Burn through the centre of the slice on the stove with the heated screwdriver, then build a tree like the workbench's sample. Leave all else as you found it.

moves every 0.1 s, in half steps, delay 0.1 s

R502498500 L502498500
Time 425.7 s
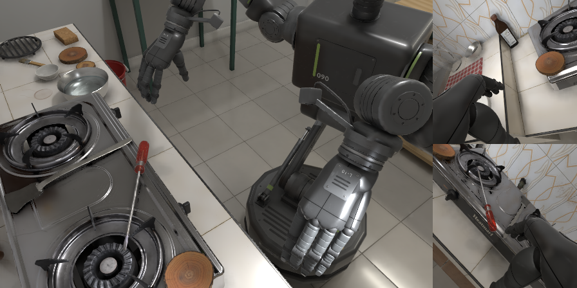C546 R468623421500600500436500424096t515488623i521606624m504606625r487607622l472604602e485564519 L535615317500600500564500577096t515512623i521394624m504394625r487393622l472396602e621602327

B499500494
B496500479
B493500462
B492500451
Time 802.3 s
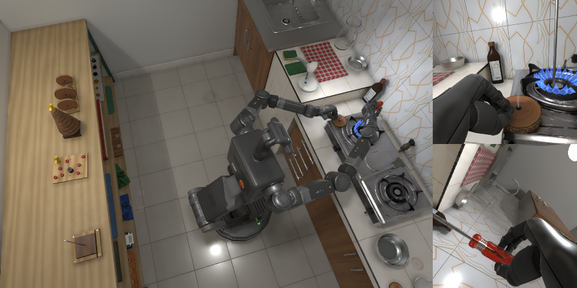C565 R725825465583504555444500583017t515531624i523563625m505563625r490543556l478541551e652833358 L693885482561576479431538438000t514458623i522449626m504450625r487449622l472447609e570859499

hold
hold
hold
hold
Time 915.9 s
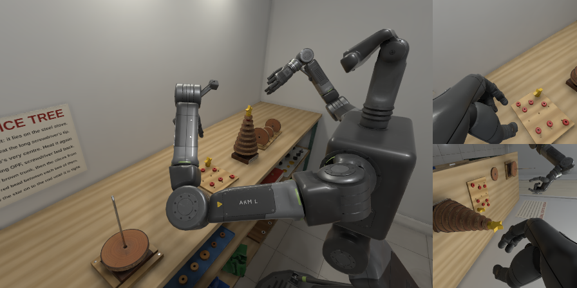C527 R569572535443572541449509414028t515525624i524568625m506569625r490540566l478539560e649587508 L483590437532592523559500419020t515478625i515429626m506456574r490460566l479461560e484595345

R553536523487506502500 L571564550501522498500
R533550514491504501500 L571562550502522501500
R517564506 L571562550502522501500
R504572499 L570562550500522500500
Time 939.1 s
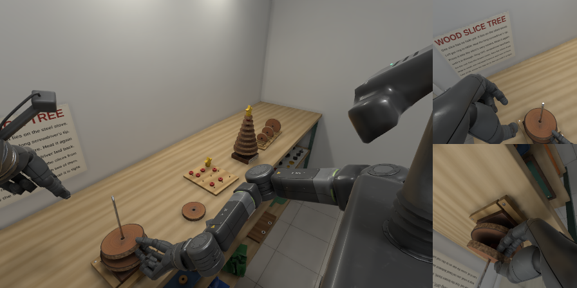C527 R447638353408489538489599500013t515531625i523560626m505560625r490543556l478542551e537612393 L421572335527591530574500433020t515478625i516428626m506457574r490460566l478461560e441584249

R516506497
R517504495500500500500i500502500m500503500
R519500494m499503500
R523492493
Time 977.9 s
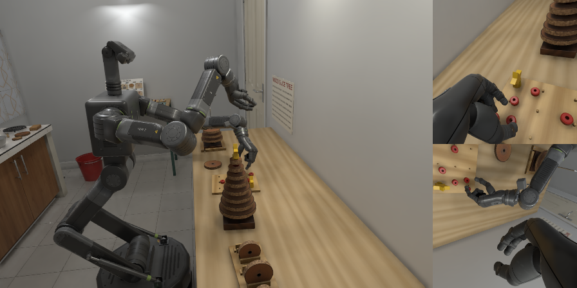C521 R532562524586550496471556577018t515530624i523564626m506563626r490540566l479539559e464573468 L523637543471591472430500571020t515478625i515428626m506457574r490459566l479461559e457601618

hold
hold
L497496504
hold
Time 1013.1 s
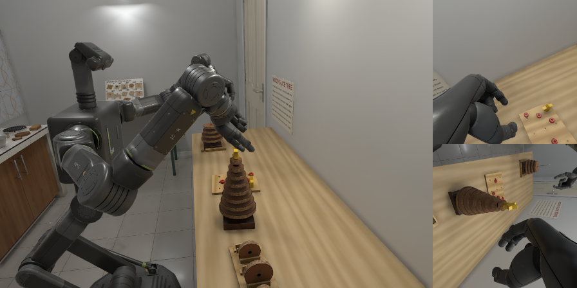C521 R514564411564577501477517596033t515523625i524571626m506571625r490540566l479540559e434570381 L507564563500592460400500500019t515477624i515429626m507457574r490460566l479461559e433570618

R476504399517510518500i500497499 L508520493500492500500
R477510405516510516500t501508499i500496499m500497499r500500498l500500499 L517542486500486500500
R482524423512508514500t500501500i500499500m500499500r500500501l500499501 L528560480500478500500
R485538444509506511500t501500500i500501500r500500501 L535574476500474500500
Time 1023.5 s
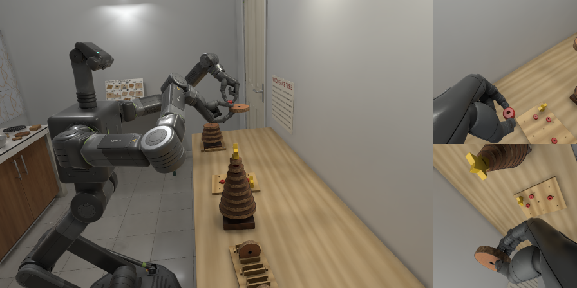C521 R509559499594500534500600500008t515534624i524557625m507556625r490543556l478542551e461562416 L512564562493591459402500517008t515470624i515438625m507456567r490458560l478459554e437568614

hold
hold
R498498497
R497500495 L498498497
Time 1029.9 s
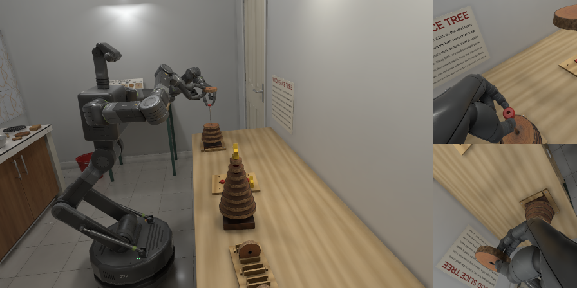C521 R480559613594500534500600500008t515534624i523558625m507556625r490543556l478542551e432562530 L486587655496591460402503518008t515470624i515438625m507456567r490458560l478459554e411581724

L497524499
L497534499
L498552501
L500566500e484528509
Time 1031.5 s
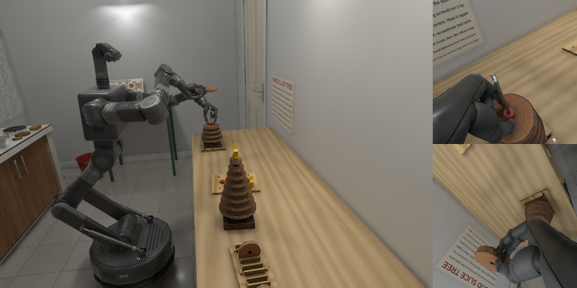C521 R480559613594500534500600500008t515534624i523558625m507556625r490543556l478542551e432562530 L486615655496591460402503518011t515472624i515436625m507456566r490459559l478459554e405595726

R495534553499500498500 L493458524500502500500i500494500m500499503r500500502l501501503
R494542563497500499500 L487448535500506500500m499499504
R492544568496500497500 L475440546501508502500m499500505r500500502l501501504
R493544570 L466434553501510502500m499501504r500500502
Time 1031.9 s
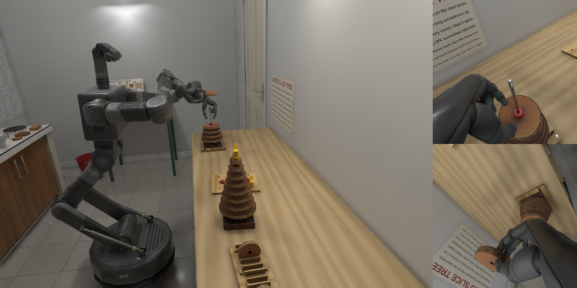C521 R480567625594500534500600499008t515534624i523558625m507556625r490543556l478542551e435564539 L484606661494591460402503520019t515477624i515429625m506455570r490459561l479460556e404591729

R493546570499500498500 L460430556501510502500m500501503
R493546570499500498500 L458430560501512502500r500500502l500500501
R494546567497500499500 L458430560501512502500m500500501l500500501
R494542563 L458432560499512503500r500500502
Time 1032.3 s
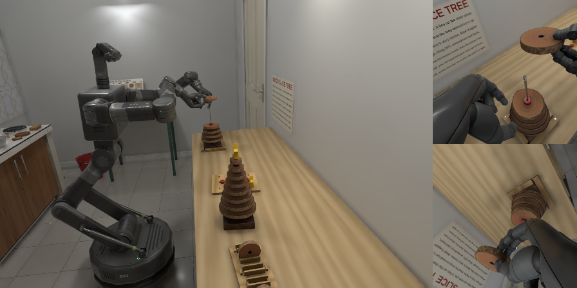C521 R479577640594499533502600497008t515534624i523558625m507556625r490543556l478542551e438568553 L476592674491592461404502528019t515477624i515429625m506457573r490459564l479461559e399585735

R494536556499500498500 L460432559499512503500e475466525
R495528544 L460436556501512502500r500501501
R496516523 L464444547501510502500
R497504504500498500500 L471454534501508502500r500501501
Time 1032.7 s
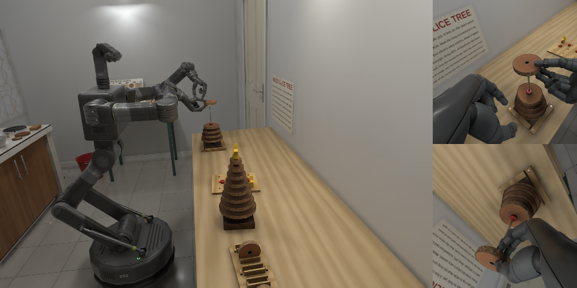C521 R478585652594499533503600496008t515534624i523558625m507556625r490543556l478542551e438571565 L468579687486592462406501535019t515477624i515429625m506457574r490459565l479461560e393579741

R498498497 L485474518
hold
L499498498
hold
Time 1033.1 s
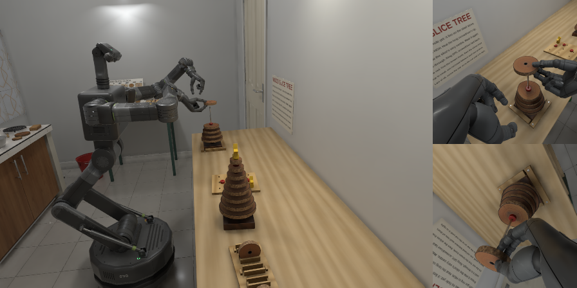C521 R478585652594499534502600496008t515534624i523558625m507556625r490543556l478542551e438572565 L465575690485592463407500538019t515477624i515429625m506457574r490460566l479461560e392576742

hold
hold
hold
R497496495 L497496495
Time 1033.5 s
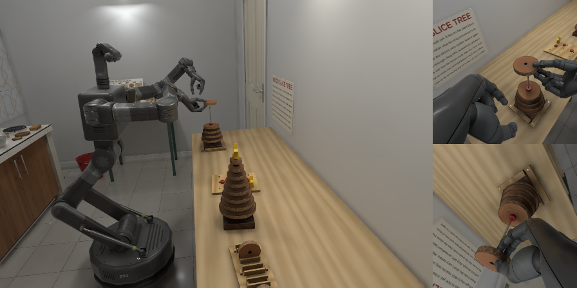C521 R478585652594499534503600496008t515534624i523558625m507556625r490543556l478542551e438572565 L465575690485591463407500538019t515477624i515429625m506457574r490460566l479461560e392576742

hold
hold
R499498498
hold
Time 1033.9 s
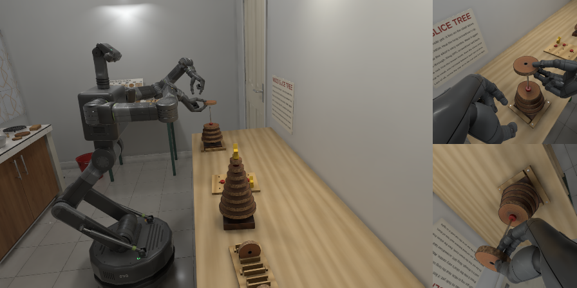C521 R478585652594499534503600496008t515534624i523558625m507556625r490543556l478542551e438571565 L465574690485591463407500538019t515477624i515429625m506457574r490460566l479461560e392576742

R496500497
R495502496
R494504494
R496504493
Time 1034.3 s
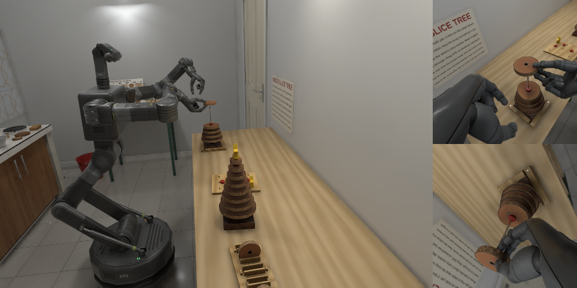C521 R478586652594499534503600496008t515534624i523558625m507556625r490543556l478542551e438572565 L465574690485591463407500538019t515477624i515429625m506457574r490460566l479461560e392576742

R497506495
R496506497
R496506497
R496506497
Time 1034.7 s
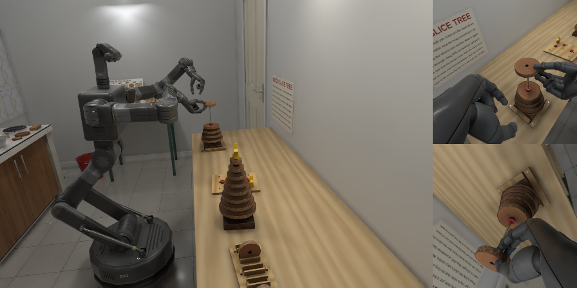C521 R477587651594499534503600496008t515534624i523558625m507556625r490543556l478542551e438573564 L465574690485591463407500538019t515477624i515429625m506457574r490460566l479461560e392576742

R498508497 L502496495500498500500
R498512497 L507490487500494500500
R498520497 L513486482500488500500
R499528498 L515482478500484500500
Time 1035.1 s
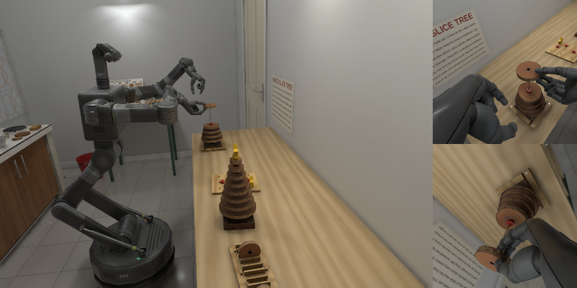C521 R477590651594499534503600496008t515534624i523558625m507556625r490543556l478542551e438574564 L466573689486591462406500535019t515477624i515429625m506457574r490460566l479461560e393576741

R499542498 L519482476500482500500
R497558499 L519478473499480498500
R496564497 L520478470499478498500
R496558497 L521478472502478499500
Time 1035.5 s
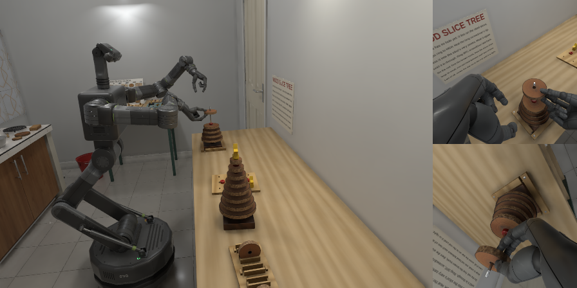C521 R477602651594499534503600496008t515534624i523558625m507556625r490543556l478542551e438581564 L471569683492591460402500520019t515477624i515429625m506457574r490460566l479461560e397573738

R498546497 L519478473502480499500
R499528498 L518480474500480500500
R499516498 L517482477500482500500
R497510499 L514484481500486500500
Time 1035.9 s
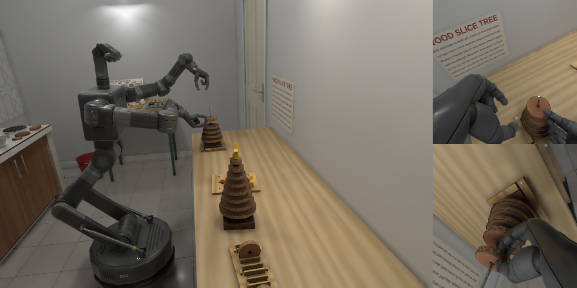C521 R477609651594499534503600496008t515534624i523558625m507556625r490543556l478542551e437584563 L476566679497591459400500507019t515477624i515429625m506457574r490460566l479461560e401571736

Rt500510497i500497499m499494497 L508488486499490498500
Rt500501500i500499500m500499500 L502494492
R498496497t500499500i500501500m500501500
R496496497t500499500i500502500m500502500
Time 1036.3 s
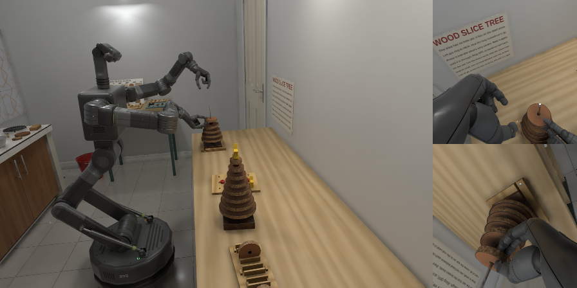C521 R477611651594499534503600496010t516533625i524558625m507557626r490543556l478542551e437585563 L478564677500591459400501501019t515477624i515429625m506457574r490460566l479461560e403569734

R493498495t500499500i500503500m500502500
R488502495t500498500i500503500m500503500
R487506493i500503500m500503500
R484506493i500501500m500503500
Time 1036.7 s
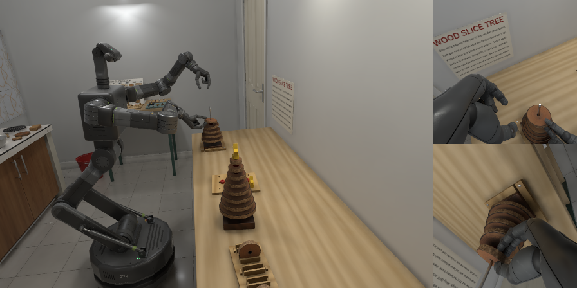C521 R476611651594499534503600496015t515531625i524561625m507559625r490543556l478542551e437586563 L478564677500591459400501501019t515477624i515429625m506457574r490460566l479461560e403569734

R482504492t500500499m500504500
R479498491
R478486489m501503500
R475470489m500502500r500499502l500499501
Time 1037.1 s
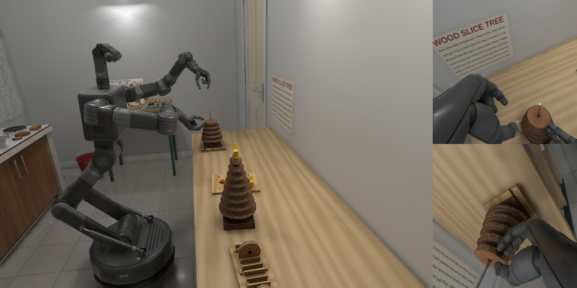C521 R472612649594499534502600496017t515530624i524562625m507563625r490543556l478542551e437587562 L478565677500591459400501501019t515477624i515429625m506457574r490460566l479461560e403569734

R475450491504504503500i500501500m500501500r500498504l500499504
R477428492507506505500m499500500r500498507l500499503
R483414491512508509500l501499505
R489406488516512512500l500500503
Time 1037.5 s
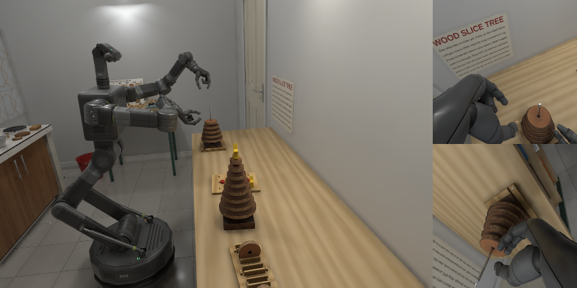C521 R467598647595501531499600501018t515530624i524563625m506564625r490541562l478540555e438581562 L478564677500591459400501501019t515477624i515429625m506457574r490460566l479461560e403569734

R500412475519516514500r500500502l500500503
R513428458523516517500r500500502l500500502
R525446438524518519500r500500502e499470445
R533458424524518519500r500500502e496474431
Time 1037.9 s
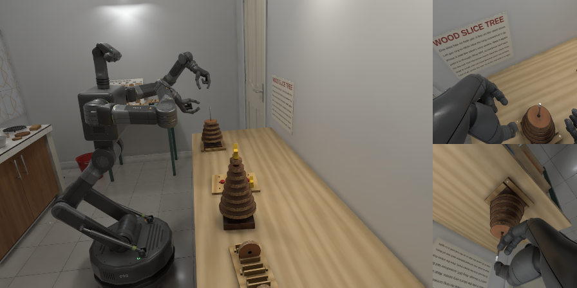C521 R469584641597508522489598515018t515530624i524563625m506564625r490541564l478540558e438576560 L478565677500591459400501501019t515477624i515429625m506457574r490460566l479461560e403569734

R537462418526520518500l501500501
R538468415527520519500
R538466415526518518500l500499501
R538466415524518519500l500499501
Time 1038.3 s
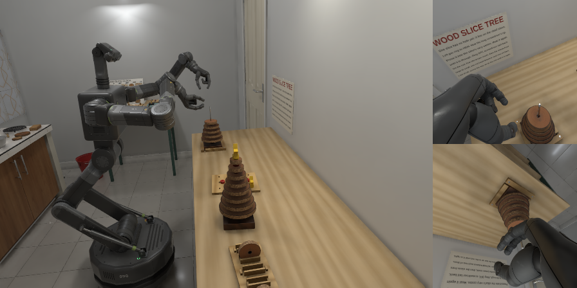C521 R477577623598519510479591535018t515530624i524563625m506564625r490541566l479540559e437573545 L478565677500591459400501501019t515477624i515429625m506457574r490460566l479461560e403569734

R539468417524520519500
R539468414525520520500
R539466414527518519500
R539464414526518518500
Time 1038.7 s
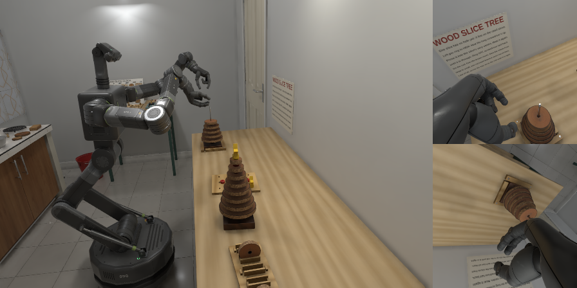C521 R485571606595532502472580554018t515530624i524563625m506564625r490540566l479539560e433574533 L478564677500591459400501501019t515477624i515429625m506457574r490460566l479461560e403569734

R538466415524520519500
R539466417524520519500
R535470423523518517500
R530474435519514514500
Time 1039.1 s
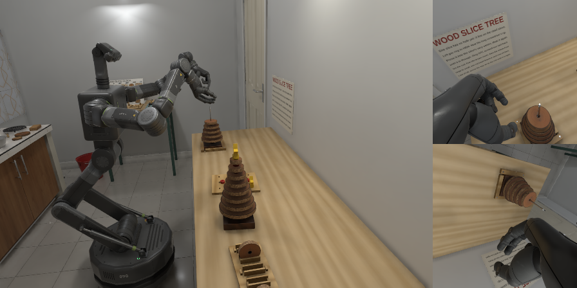C521 R495564586588546496471562573018t515530624i524563625m506564625r490540566l479539560e429573523 L478564677500591459400501501019t515477624i515429625m506457574r490460566l479461560e403569734

R519482455512510509500
R507490480
hold
hold
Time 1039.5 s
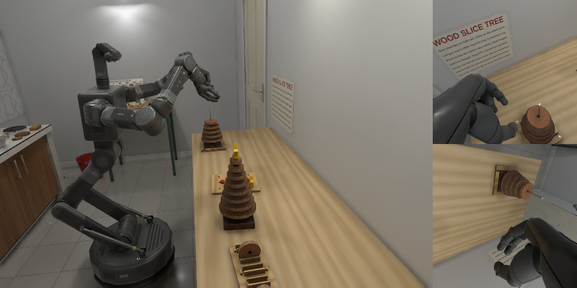C521 R497562580586551495472556578018t515530624i524563625m506564625r490540566l479539560e428572522 L478564676500591459400501501019t515477624i515429625m506457574r490460566l479461560e403569734

hold
hold
R498498501 L498498501
hold
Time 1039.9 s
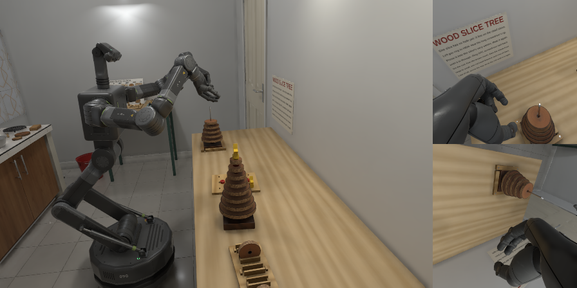C521 R497562580586550494472557577018t515530624i524563625m506564625r490540566l479539560e428572522 L478564677500591459400501501019t515477624i515429625m506457574r490460566l479461560e403569734

R497498502
hold
hold
hold
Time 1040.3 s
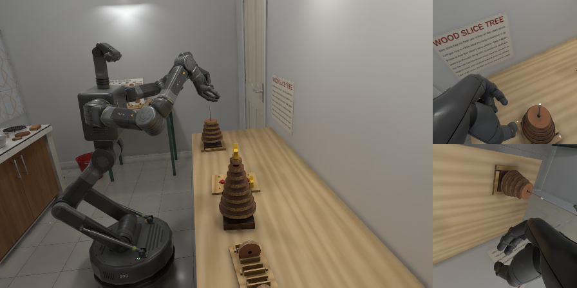C521 R497562581586550494472557577018t515530624i524563625m506564625r490540566l479539560e428572522 L478564677500591459400501501019t515477624i515429625m506457574r490460566l479461560e403569734

B500496500
B499488500
B499479500
R499500489 B498471500
